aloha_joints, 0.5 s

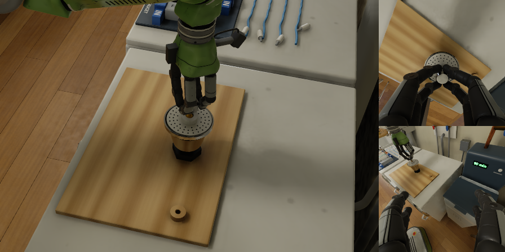R joints 4 6 48 80 94 -128 101, 590 -51 267, 36 70 -61, 85 -52 -10, 126, tips 18 -74 147, 18 74 147, -18 74 147, -18 -74 147. L joints 26 35 57 10 45 -127 162, 595 445 146, 0 0 -100, 79 -61 0, 0, tips 19 8 147, 18 -8 146, -18 -7 146, -18 10 146. Torso joints 733. Base. Camera 944 -181 807, -34 61 -71, 85 53 5
[0.449, 0.604, 1.002, 0.169, 0.789, -2.219, 2.822, 0.00, 0.019, 0.008, 0.147, 0.018, -0.008, 0.146, -0.018, -0.007, 0.146, -0.018, 0.010, 0.146, 0.073, 0.108, 0.845, 1.400, 1.643, -2.240, 1.759, 1.00, 0.018, -0.074, 0.147, 0.018, 0.074, 0.147, -0.018, 0.074, 0.147, -0.018, -0.074, 0.147, 0.733, 0.000, 0.000, 0.000]

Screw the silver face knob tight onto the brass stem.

[0.452, 0.576, 0.988, 0.192, 0.770, -2.180, 2.796, 0.00, 0.018, 0.008, 0.147, 0.018, -0.009, 0.146, -0.018, -0.008, 0.145, -0.018, 0.010, 0.147, 0.073, 0.109, 0.844, 1.399, 1.642, -2.239, 1.758, 1.00, 0.018, -0.074, 0.147, 0.018, 0.074, 0.147, -0.018, 0.074, 0.147, -0.018, -0.074, 0.147, 0.733, 0.000, 0.000, 0.000]
